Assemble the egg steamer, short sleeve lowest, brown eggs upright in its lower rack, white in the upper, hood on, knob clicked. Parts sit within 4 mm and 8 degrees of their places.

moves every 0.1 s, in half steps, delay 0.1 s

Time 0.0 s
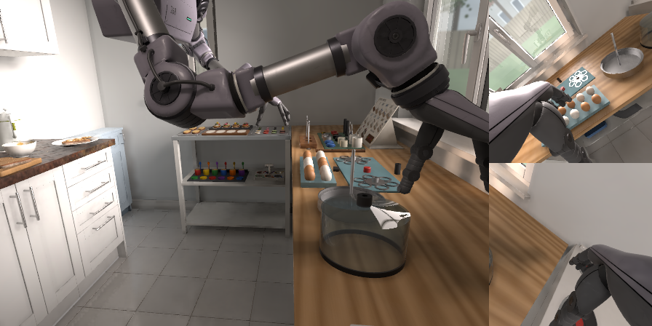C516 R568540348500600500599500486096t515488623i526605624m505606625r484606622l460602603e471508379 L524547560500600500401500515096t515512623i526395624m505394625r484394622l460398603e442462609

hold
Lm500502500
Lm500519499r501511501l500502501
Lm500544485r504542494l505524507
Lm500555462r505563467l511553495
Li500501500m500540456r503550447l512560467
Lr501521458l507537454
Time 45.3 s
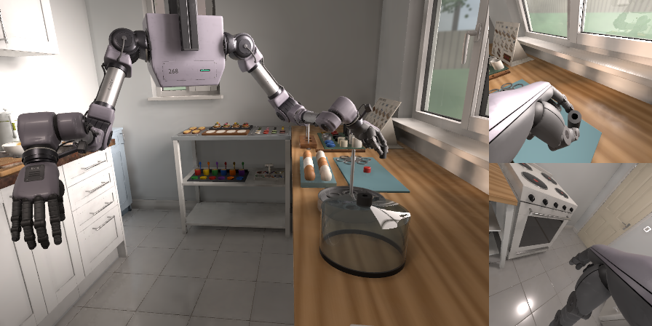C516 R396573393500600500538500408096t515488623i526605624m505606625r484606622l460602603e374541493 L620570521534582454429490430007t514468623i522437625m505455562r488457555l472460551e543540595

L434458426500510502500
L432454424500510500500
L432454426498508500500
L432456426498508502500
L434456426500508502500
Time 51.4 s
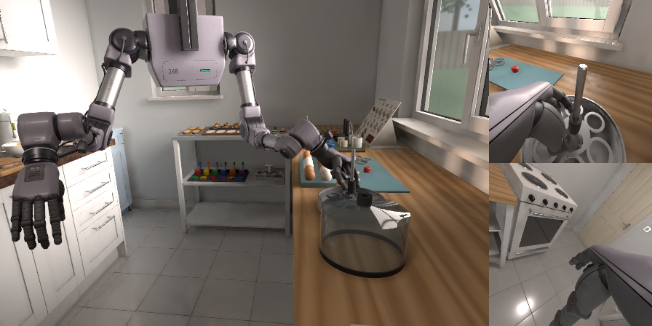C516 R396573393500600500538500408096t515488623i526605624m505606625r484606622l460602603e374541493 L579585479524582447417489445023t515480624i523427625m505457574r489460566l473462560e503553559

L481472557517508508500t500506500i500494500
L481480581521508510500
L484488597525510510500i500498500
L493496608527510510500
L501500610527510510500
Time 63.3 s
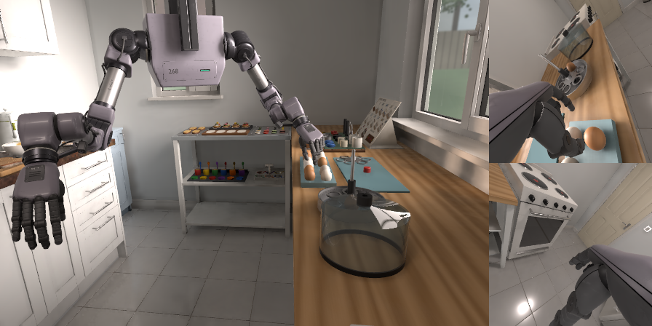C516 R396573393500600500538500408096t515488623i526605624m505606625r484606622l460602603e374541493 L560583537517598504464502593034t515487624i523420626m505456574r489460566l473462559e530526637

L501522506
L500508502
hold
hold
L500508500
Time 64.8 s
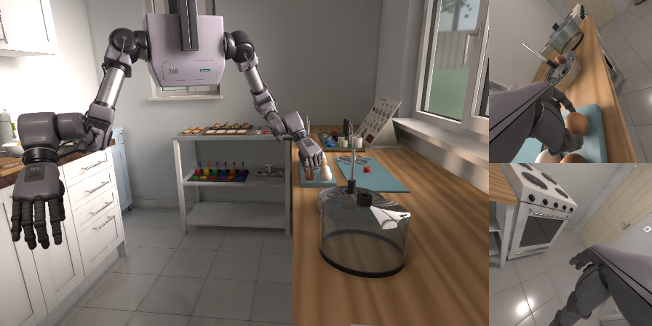C516 R396573393500600500538500408096t515488623i526605624m505606625r484606622l460602603e374541493 L560595538517598504466502594023t515480624i523428626m505456572r489460564l473462558e521533636

L500486500t502485497i499515496m500500497r500500497
L502470498t502485497m500500497r500500497l500500498
L507458493498502502500m500500497l500500498
L513454483498506502500m500500497r500500497l500500498
L531456465500510504500
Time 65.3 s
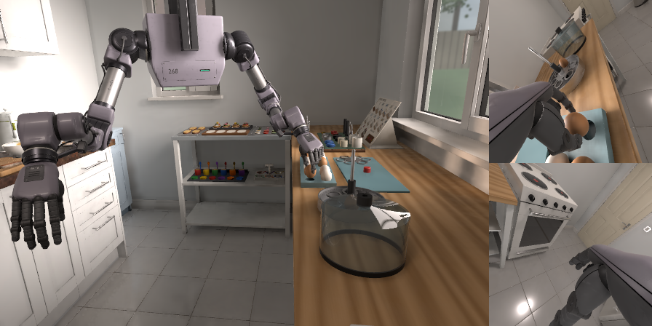C516 R396573393500600500538500408096t515488623i526605624m505606625r484606622l460602603e374541493 L561587536516599503468503595022t514479624i523429625m505456567r489460560l473462554e530526637

L547458444500512504500m500500497r500499497l500499498
L560464429500516504500
L565470423502518504500t503485497m500500497l500499498
L567476419502520504500m500499498r500499499
L567478417500520504500
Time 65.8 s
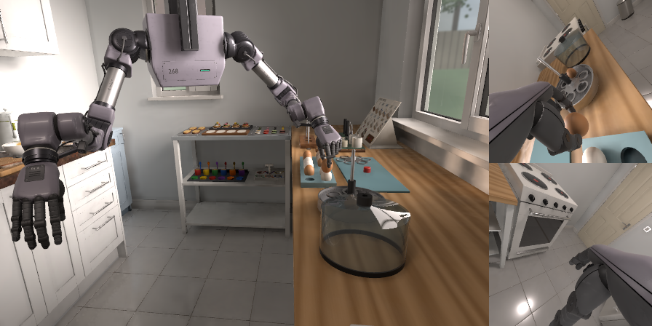C516 R396573393500600500538500408096t515488623i526605624m505606625r484606622l460602603e374541493 L576579519513599501482501598022t514479624i523429625m505456563r488459557l473461552e548525621

L565482417500520504500r500499499l500499499
L561486417500522504500
L560490413500524504500
L556492410502526502500
L550496404502530502500
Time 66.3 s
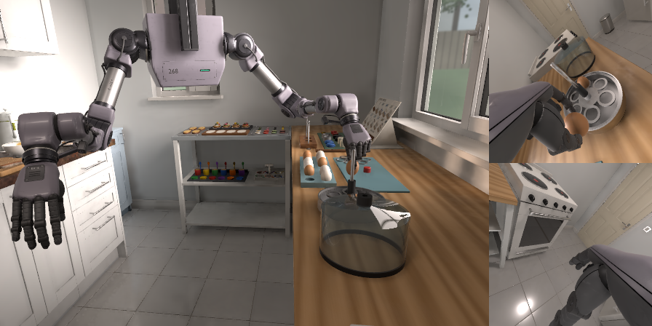C516 R396573393500600500538500408096t515488623i526605624m505606625r484606622l460602603e374541493 L592576497509600500502500600022t514479624i523429625m505455563r488458556l472460551e550535591

L541500401500532500500
L520506403500532498500
L500514406500534498500
L479522412500532496500
L466526427500530496500
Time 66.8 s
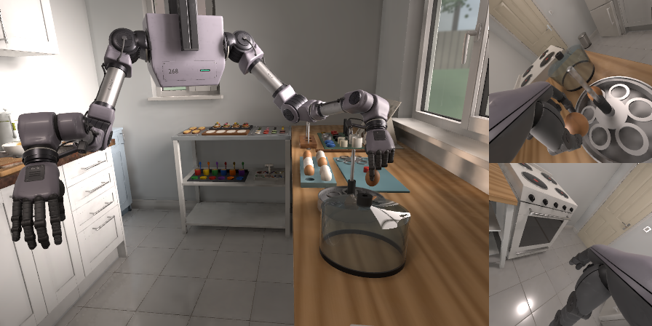C516 R396573393500600500538500408096t515488623i526605624m505606625r484606622l460602603e374541493 L596578471508600497531500595022t514479624i523429625m505455563r488458556l472460551e547532554

L470528455500522496500
L482526478500516498500
L493516493
hold
hold
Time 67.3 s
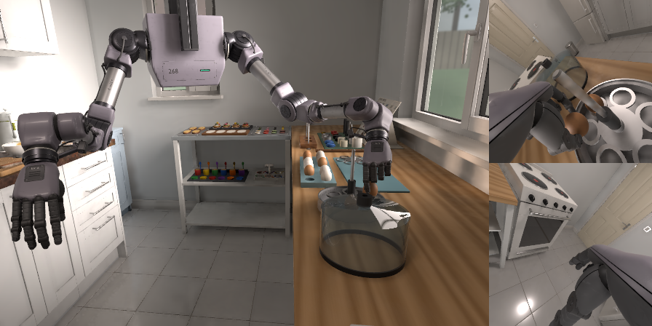C516 R396573393500600500538500408096t515488623i526605624m505606625r484606622l460602603e374541493 L591583465509600497543499590022t514479624i523429625m505455563r488458556l472460551e544530545

hold
L502514502
L502530502
L498536502
L498534502498500500500
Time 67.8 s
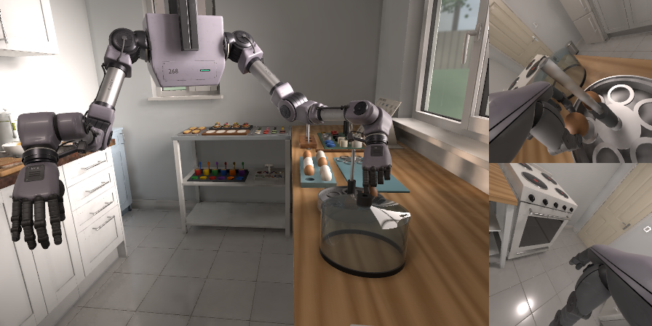C516 R396573393500600500538500408096t515488623i526605624m505606625r484606622l460602603e374541493 L591588465509600497543499590022t514479624i523429625m505455563r488458556l472460551e544530544

L500528502
L500522502t503489498i499511498r500499500
L500512500t501496499i500504499r500499500
Lt500501500i500499500r500501500
Lr500501500
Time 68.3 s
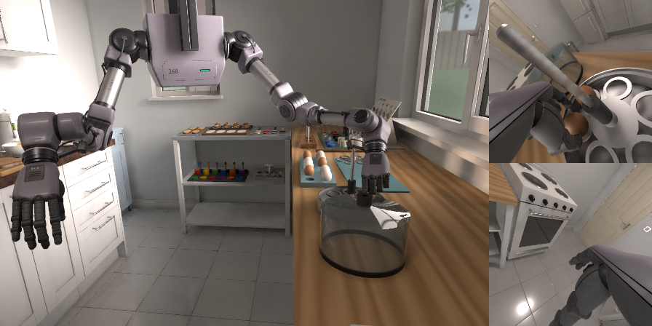C516 R396573393500600500538500408096t515488623i526605624m505606625r484606622l460602603e374541493 L591593465509599496542500591024t514481624i523428625m505455563r488457556l472460551e543530543

Li500499500
L500502500t500501500i500499500
Lt500503500i500497500
Lt501507500i501493500m500501503r500501503l500501502
Lt501505500i500495500m500501506r500501505l500501504
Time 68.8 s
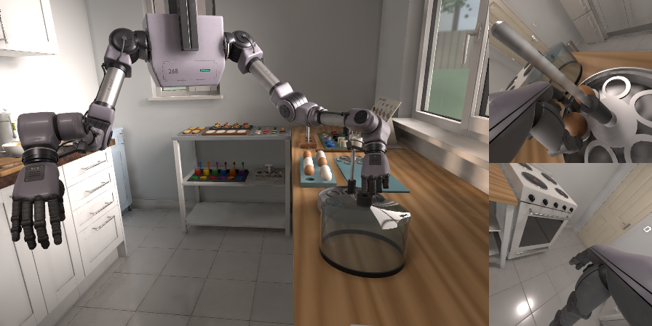C516 R396573393500600500538500408096t515488623i526605624m505606625r484606622l460602603e374541493 L591593465509599496542500591030t514484624i523423626m505455563r488458556l472460551e543530543

Lt501503500m500500506r500500506l500501505
Lt501500500m500500506r500501506l500501505
Lm500500505r500501505l500501504
Lm500501504l500501503
hold
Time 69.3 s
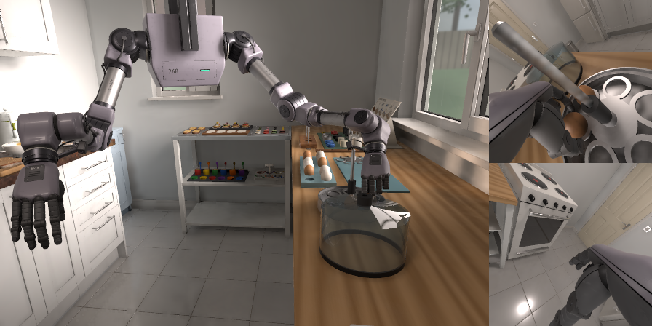C516 R396573393500600500538500408096t515488623i526605624m505606625r484606622l460602603e374541493 L591593465509599496542500591033t515487624i523421626m505456573r489460565l473462559e543530543

Lr500500501l500500501
L500498500m500500501
L500484500
L500464500
L500438502500498500500
L500418502500496498500
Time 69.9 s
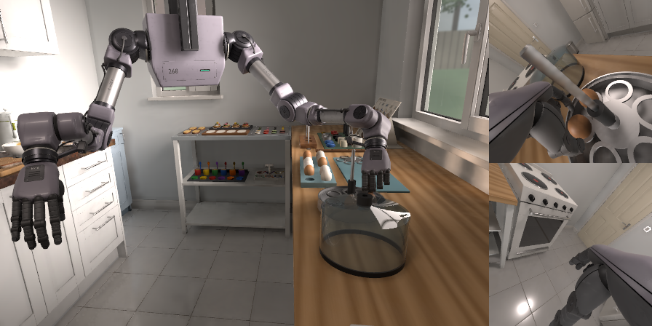C516 R396573393500600500538500408096t515488623i526605624m505606625r484606622l460602603e374541493 L591586465510599496542500591033t515487624i523421626m505457574r489460566l473462559e544531546

L500402500500494498500
L498390500498490498500
L496386502496484496500
L491392507497478494500
L485398515497472492500
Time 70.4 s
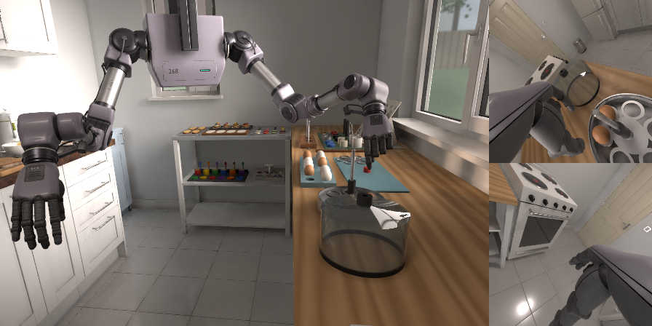C516 R396573393500600500538500408096t515488623i526605624m505606625r484606622l460602603e374541493 L590558466514599495531500595033t515487624i523421626m505457574r489460566l473462559e546532552

L480410522497466492500
L475432534497462492500
L470458546497462494500
L467484559499462494500
L464502569499462494500
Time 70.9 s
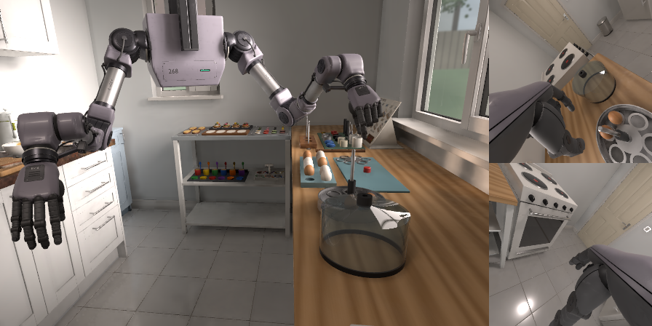C516 R396573393500600500538500408096t515488623i526605624m505606625r484606622l460602603e374541493 L584542476523597498499502600033t515487624i523421626m505457574r489460566l473462559e543538562

L463522577500462496500
L462536587500460498500
L466546593500464500500
L468552594500466500500
L472554594502468502500
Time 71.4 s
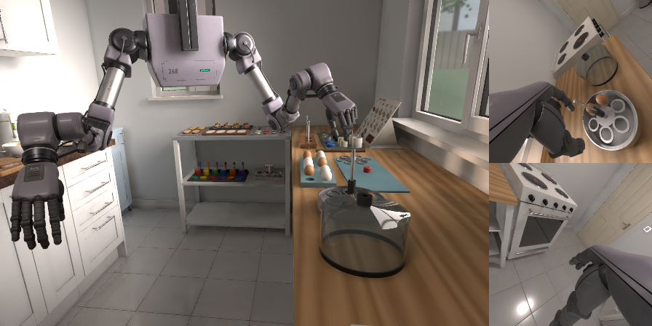C516 R396573393500600500538500408096t515488623i526605624m505606625r484606622l460602603e374541493 L574551499524597505466504594033t515487624i523421626m505457574r489460566l473462559e533547585

L472556594500470502500
L476556594500472502500
L476558596500472504500
L478558596500474504500
L480558597498474504500
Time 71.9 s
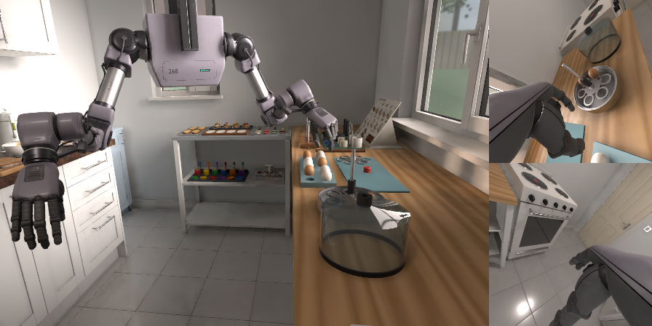C516 R396573393500600500538500408096t515488623i526605624m505606625r484606622l460602603e374541493 L568566524520598510443503582033t515487624i523421626m505457574r489460566l473462559e527542616

L482558597498476504500
L484558595498476504500
L486556591498476504500
L489556585498478504500
L493546564498484502500
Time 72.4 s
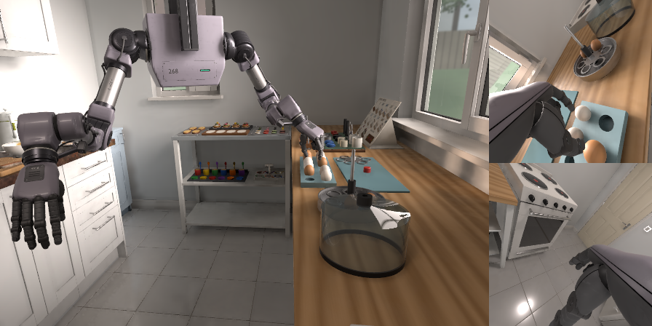C516 R396573393500600500538500408096t515488623i526605624m505606625r484606622l460602603e374541493 L563581549514598511427503568033t515487624i523421626m505457574r489460566l473462559e526525641

L497534540498490502500
L497518516
hold
hold
hold
L500510500
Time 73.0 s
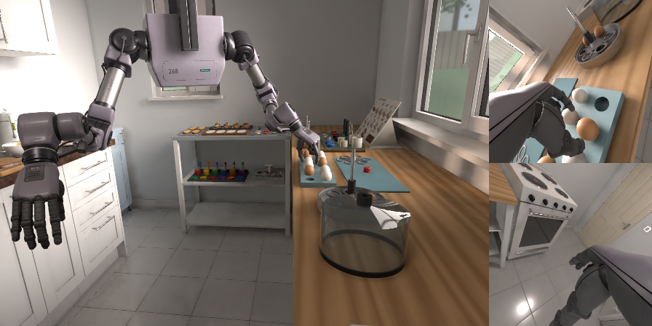C516 R396573393500600500538500408096t515488623i526605624m505606625r484606622l460602603e374541493 L563586554513599511424503565033t515487624i523421626m505457574r489460566l473462559e524522644

L500520500
L498534500
L500540500502500500500t500498500i500502500
L500536500t500495500i500505500
L500524500t500492500i499508500
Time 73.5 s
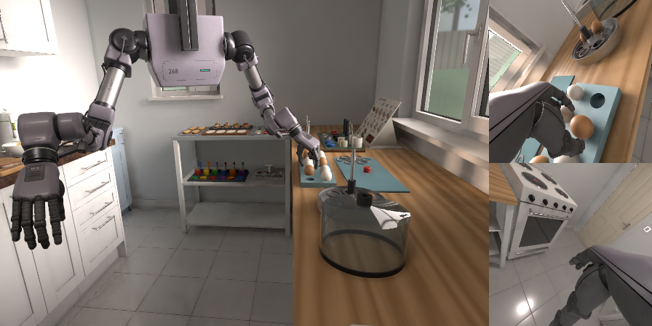C516 R396573393500600500538500408096t515488623i526605624m505606625r484606622l460602603e374541493 L563593554513598512424502565032t515486624i523422626m505457574r489460566l473462559e516529641

L500512500t500490500
L500504500t500497500m500500499r500500499
Lt501493499i500507499m500500497r500500497l500500498
Lt501487497i499512497
L500498500m500500497r500500497l500500497
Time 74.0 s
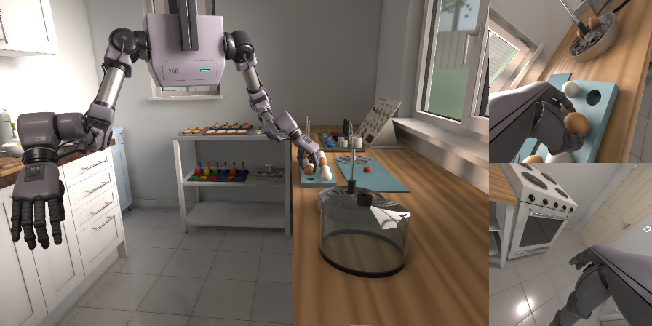C516 R396573393500600500538500408096t515488623i526605624m505606625r484606622l460602603e374541493 L563595554513598512424502565023t515481624i523428626m505457572r489460564l473462558e514530641

L502484500t502484497i499514497m500500497r500500497
L502466498m500500497l500500498
L507448491498502500500m500500497r500500497l500500498
L512440479498504502500m500500497l500500498
L524440454500506502500m500500497r500499497l500499498
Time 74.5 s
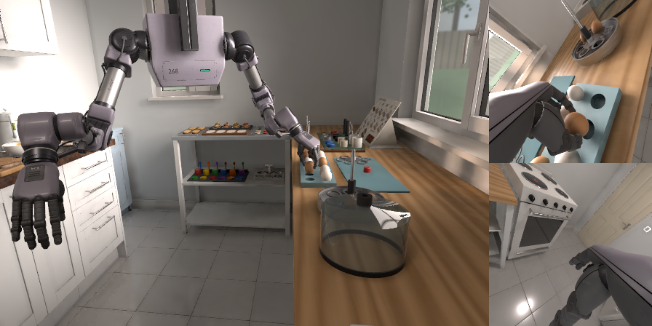C516 R396573393500600500538500408096t515488623i526605624m505606625r484606622l460602603e374541493 L563588553513599511424502565022t514479624i523429626m505457568r489460560l473462555e525523643

L536450429500508504500
L542462407498510504500m500500497r500499498l500499498
L547472402498510502500
L549480398500510502500
L549484396500510502500m500499499r500499499l500499499
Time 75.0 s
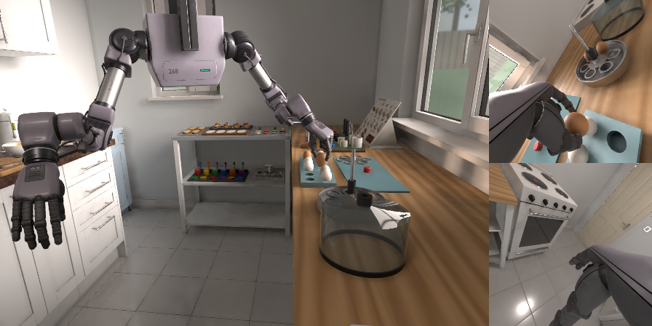C516 R396573393500600500538500408096t515488623i526605624m505606625r484606622l460602603e374541493 L573577532511599509430501571022t514479624i523429626m505456564r488459557l473461552e535535622

L547488398498508502500
L547492396498508502500
L547494394498508502500
L547496394498510502500
L545502395498510500500
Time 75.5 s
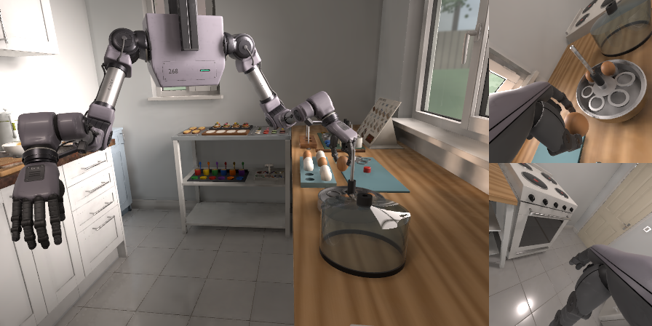C516 R396573393500600500538500408096t515488623i526605624m505606625r484606622l460602603e374541493 L586575504509599508436500576022t514479624i523428626m505456563r488458556l472460551e533547588

L541510399500510500500
L534522411500508500500
L528534426498508500500
L518540457
L510538481498502500500
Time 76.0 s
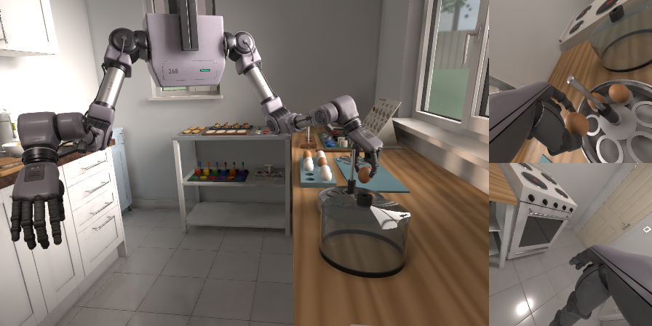C516 R396573393500600500538500408096t515488623i526605624m505606625r484606622l460602603e374541493 L595580481508599506442499582022t514479624i523428626m505456563r488458556l472460551e532545563

L504524496t504486497i499515496r500499500
L502508500
hold
L500502502
hold
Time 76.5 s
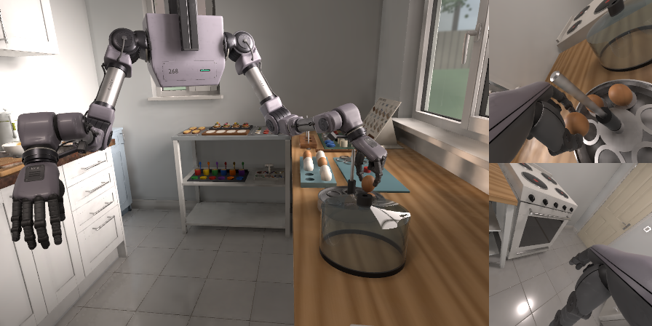C516 R396573393500600500538500408096t515488623i526605624m505606625r484606622l460602603e374541493 L595584480508600506443500582023t515480624i523429626m505456563r488457556l472460551e531545563

hold
hold
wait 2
L500514502
L500530502
L500538502
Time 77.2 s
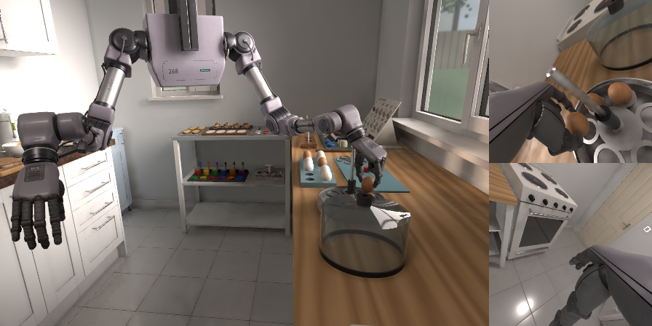C516 R396573393500600500538500408096t515488623i526605624m505606625r484606622l460602603e374541493 L595587480508600506442500582023t515480624i523429626m505456563r488457556l472460551e531546563

L500532500500502498500
L500528500
L500522500500500500500t501489498i499511497
L500512500t501496499i500504499
L500506500t501500500i500499500
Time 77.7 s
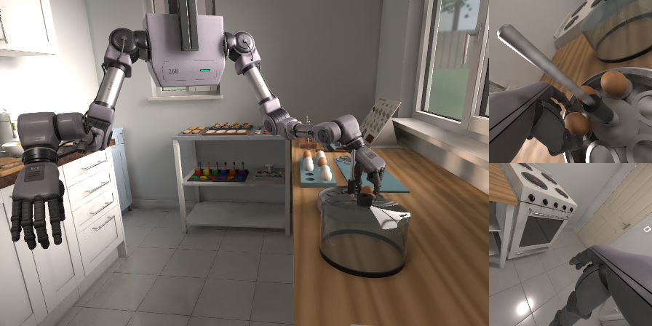C516 R396573393500600500538500408096t515488623i526605624m505606625r484606622l460602603e374541493 L596593480508599506443500582023t515481624i523429625m505456563r488457556l472460551e530546562

Lt501500500
Lt501500500i500499500
Lt500501500i500499500
Lt500503500i500497500
Lt500506500i501493500m500501503r500501503l500501502
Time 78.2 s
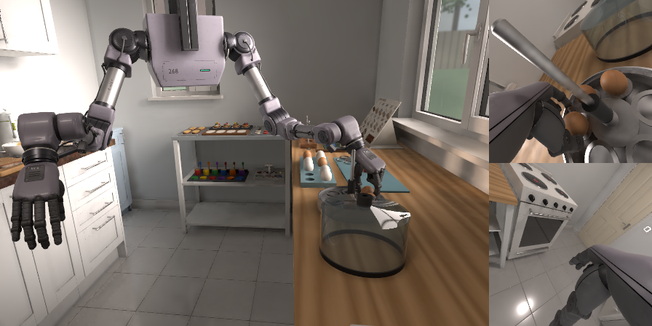C516 R396573393500600500538500408096t515488623i526605624m505606625r484606622l460602603e374541493 L596594480508599506443500582027t515483624i523426626m505456563r488457556l472460551e530546563

Lm500501507r500502506l500501504
Lt500502500i501497500m500501508r500503507l501502505
Lm500500506r500502506l500501505
Lm500500504r500501504l500501504
Lm500500503
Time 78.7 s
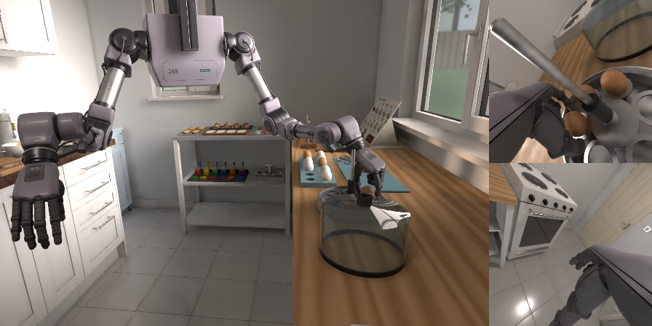C516 R396573393500600500538500408096t515488623i526605624m505606625r484606622l460602603e374541493 L595594480508599506443500582033t515487624i523420626m505457572r489460565l473462559e529546563

hold
Lr500500501
L500498500
L500484500
L500468500500498500500
L500458502500490500500
L499456508500482500500
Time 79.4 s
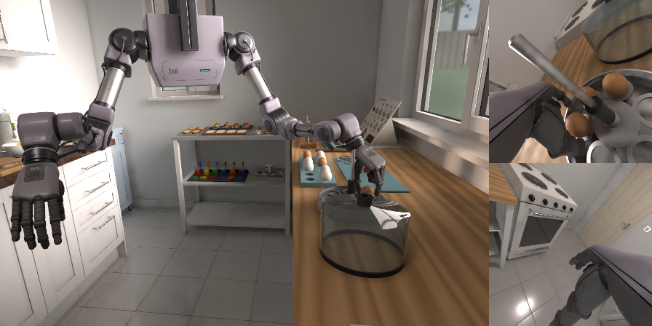C516 R396573393500600500538500408096t515488623i526605624m505606625r484606622l460602603e374541493 L596589480508599506442500581033t515487624i523420626m505457574r489460566l473463559e530546563

L500464522498472500500
L501474538498464502500
L497484554500462502500
L497488562500462502500
L496494570498462500500
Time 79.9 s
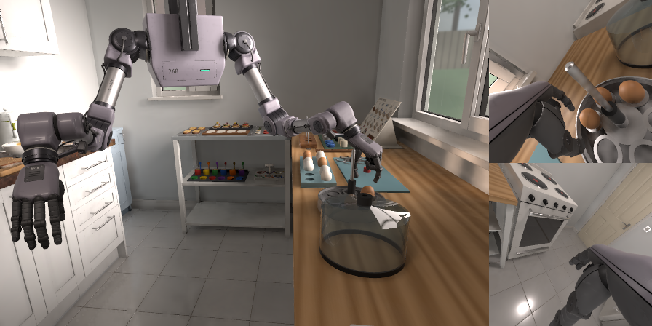C516 R396573393500600500538500408096t515488623i526605624m505606625r484606622l460602603e374541493 L595582489506600507421500562033t515487624i523420626m505457574r489460566l473463559e529548570

L496498576498462500500
L494500576500462502500
L492500576500462502500
L492500576498462502500
L491500580498460500500
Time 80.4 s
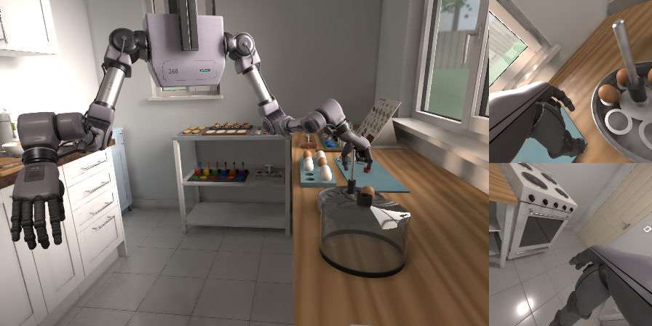C516 R396573393500600500538500408096t515488623i526605624m505606625r484606622l460602603e374541493 L593581511502600506404500528033t515487624i523420626m505457574r489460566l473463559e529549586

L491500578498462500500
L489500577498462502500
L489500577498462502500
L491500578498462500500
L492500576498462500500
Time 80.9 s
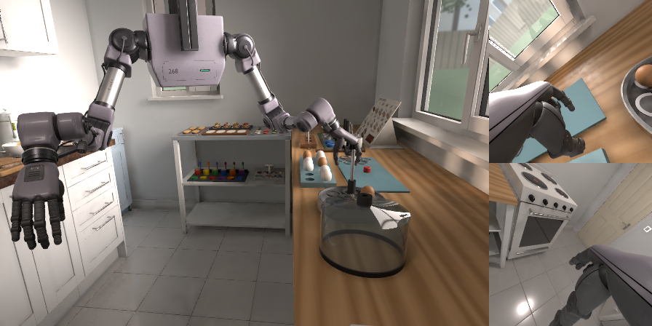C516 R396573393500600500538500408096t515488623i526605624m505606625r484606622l460602603e374541493 L591581530500600504400500497033t515487624i523420626m505457574r489460566l473463559e531545603

L492500572498464500500
L495498558500472500500
L497498540500482500500
L498498520
L499500506
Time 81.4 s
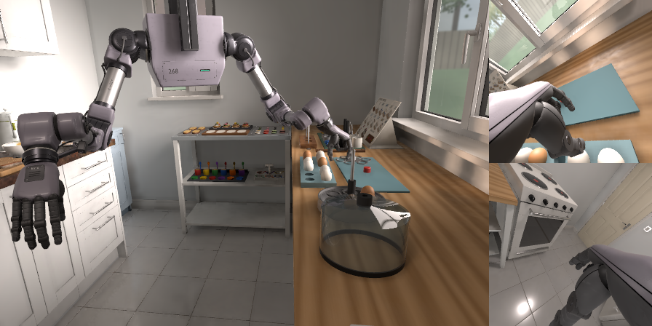C516 R396573393500600500538500408096t515488623i526605624m505606625r484606622l460602603e374541493 L589581544500600502404501472033t515487624i523420626m505457574r489460566l473463559e535539614

hold
hold
hold
hold
B498500505
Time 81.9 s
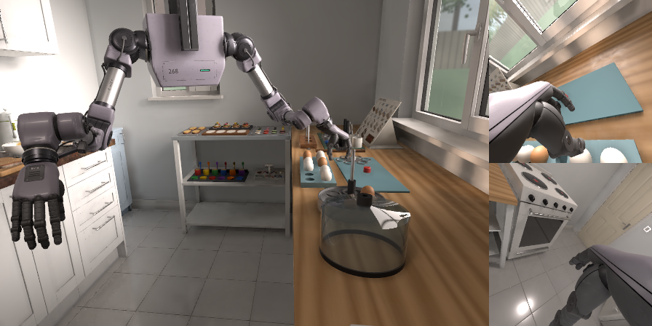C516 R396573393500600500538500408096t515488623i526605624m505606625r484606622l460602603e374541493 L589581545500600502404500472033t515487624i523420626m505457574r489460566l473463559e535539613

B491499518
B482497536
B474495553
B470494561
B470494561
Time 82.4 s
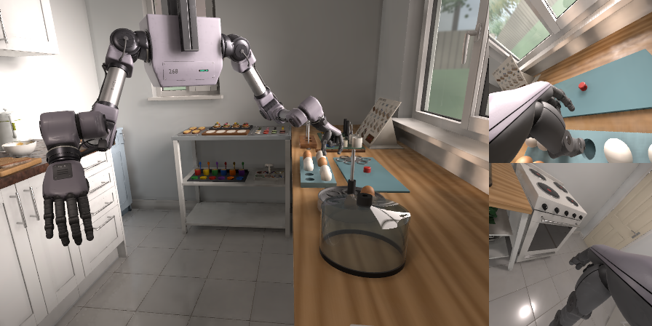C516 R415573397500600500550500414096t515488623i526605624m505606625r484606622l460602603e380541493 L586581574499600502409500459033t515487624i523420626m505457574r489460566l473463559e523539634

B474495554
B482497538
B491498519
hold
hold
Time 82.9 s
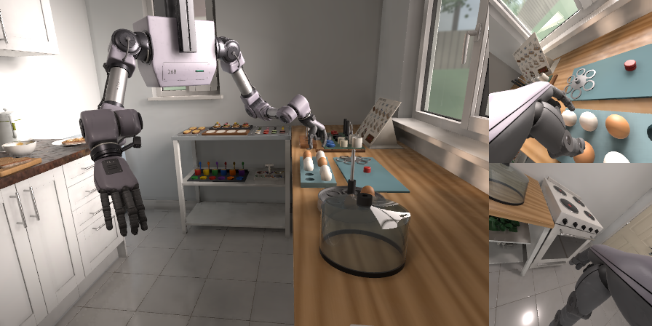C516 R431573403500600500560500420096t515488623i526605624m505606625r484606622l460602603e384541494 L580581598499600502414500449033t515487624i523420626m505457574r489460566l473463559e510539651

hold
hold
hold
hold
L497502510500496500500
L492504523500490500500
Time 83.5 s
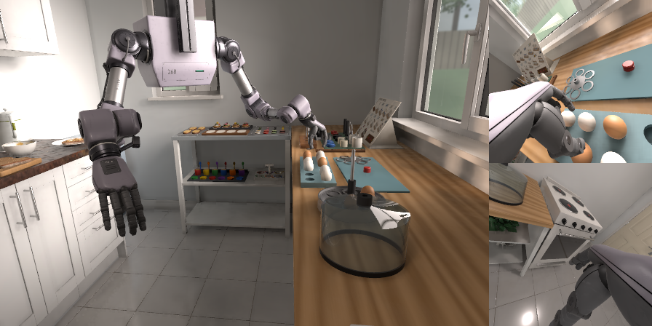C516 R431573402500600500560500420096t515488623i526605624m505606625r484606622l460602603e384541494 L580581598499600502414500449033t515487624i523420626m505457574r489460566l473463559e510539651

L484510543500480500500
L477514558498472498500
L472516570498468498500
L472516570498468500500
L479512556498468500500
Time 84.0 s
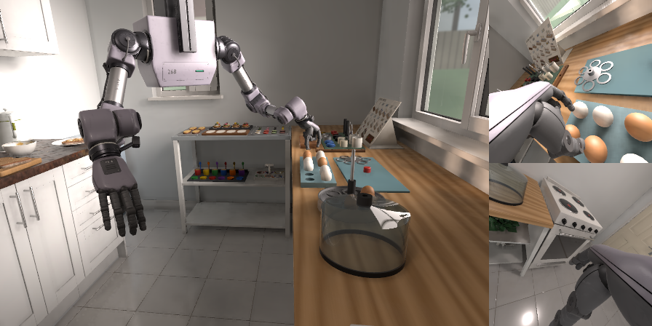C516 R431573402500600500560500420096t515488623i526605624m505606625r484606622l460602603e384541494 L574584611500600501427501431033t515487624i523420626m505457574r489460566l473463559e512528665

L487504535498472500500
L493504515500478500500
L498506504500486500500
L500506500500492500500
hold
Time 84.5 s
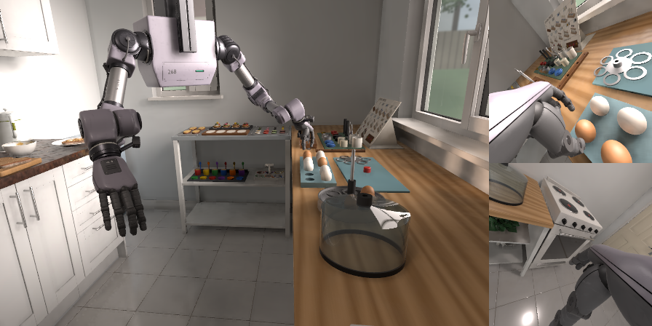C516 R431573402500600500560500420096t515488623i526605624m505606625r484606622l460602603e384541494 L572586618500600500443500418033t515487624i523420626m505457574r489460566l473463559e513525666

hold
hold
hold
hold
L500500498
L498500498
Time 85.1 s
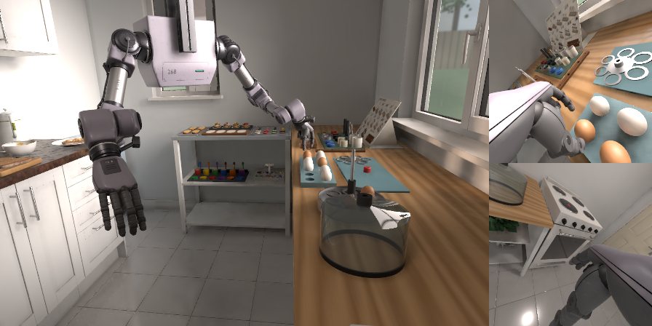C516 R431573402500600500560500420096t515488623i526605624m505606625r484606622l460602603e384541494 L572586618500600500443500418033t515487624i523420626m505457574r489460566l473463559e513526666

hold
hold
hold
L500510500
L500520498
L498532498
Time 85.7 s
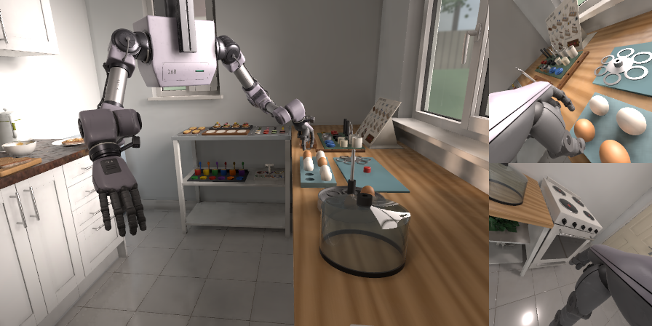C516 R431573402500600500560500420096t515488623i526605624m505606625r484606622l460602603e384541494 L572587618500600500443500418033t515487624i523420626m505457574r489460566l473463559e511528664

L498540498t500498500i500502500
L498536502t500495500i500505500
L500524500t499492500i499508500
L502512500t499490500i499510500
L500504500t500497500i500503500
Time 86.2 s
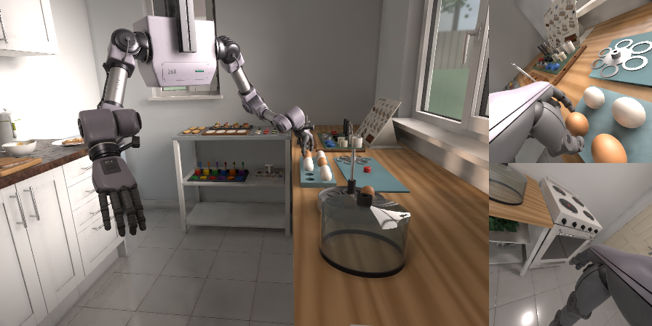C516 R431573402500600500560500420096t515488623i526605624m505606625r484606622l460602603e384541494 L572595617500600500443500418023t515480624i523427626m505457574r489460566l473463559e506535660

Lt501494499i499507498m500500498r500500498l500500499
Lt502488498i499513497m500500497r500500497l500500497
L500498500i499513497m500500497r500500497
L500484500t501486497i499514497m500500497r500500497l500500498
L500468498500502502500t501485497i499514497m500500497r500500497l500500498
